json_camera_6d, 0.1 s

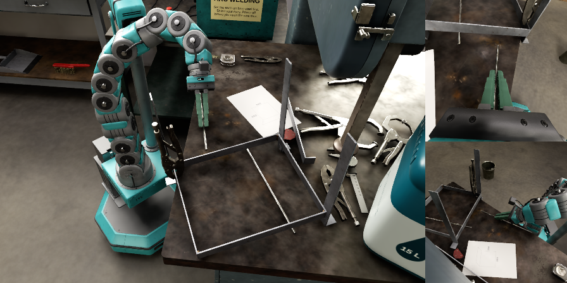R -27 -55 959, 7 100 -1, -99 7 -8, 5. Camera 1637, 1 -69 -73
{"arm": {"position": [-0.027, -0.055, 0.959], "rotation": [0.079, -0.012, -0.997, -0.995, 0.068, -0.079], "gripper": 0.005}}

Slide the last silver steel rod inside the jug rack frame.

{"arm": {"position": [0.006, -0.049, 0.951], "rotation": [0.155, -0.022, -0.988, -0.976, 0.149, -0.157], "gripper": 0.000}}
